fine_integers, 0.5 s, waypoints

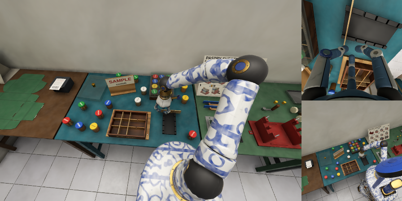R 452 112 84, 1 0 -100, -97 26 -1, 20, tips 0 -18 147, 16 9 147, -16 9 147. Base. Camera 13 157 794, 58 5 -81, 8 -100 0
45155,11194,8447,-19043,24895,-172,2029,0,-1792,14686,1568,929,14699,-1582,916,14685,0,0,0

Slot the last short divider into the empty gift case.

47232,6045,7333,-22043,22214,-251,2012,0,-1775,14681,1532,918,14686,-1567,918,14688,5,1,3
